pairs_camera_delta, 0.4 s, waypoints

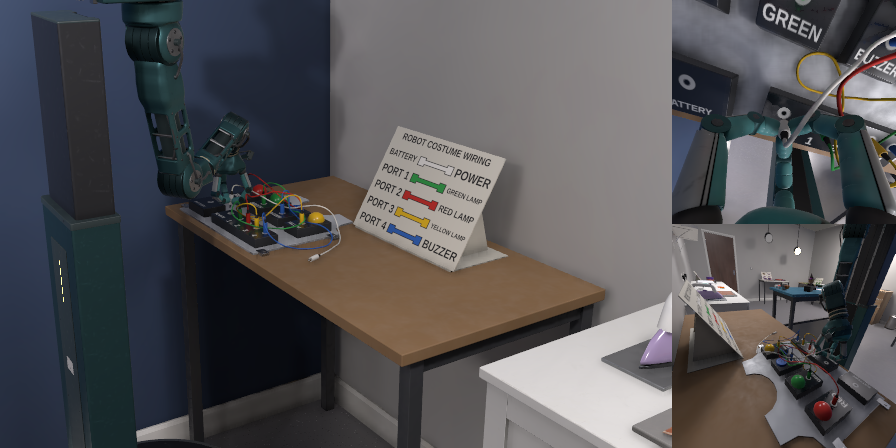R -295 -56 2493, 0 95 33, 41 30 -86, 6, tips 0 -13 137, 12 7 138, -6 3 132. Base. Camera 825, 0 -94 -33

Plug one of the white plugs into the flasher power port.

position x=+0 y=+5 z=+1 rotation rx=+3.0 ry=+0.7 rz=-1.9 grip=-6 thumb thumb_x=+0 thumb_y=+7 thumb_z=-4 index index_x=-10 index_y=-6 index_z=-7 middle middle_x=+1 middle_y=+0 middle_z=+0 | base forward=+0 left=+0 turn_left=+0.0
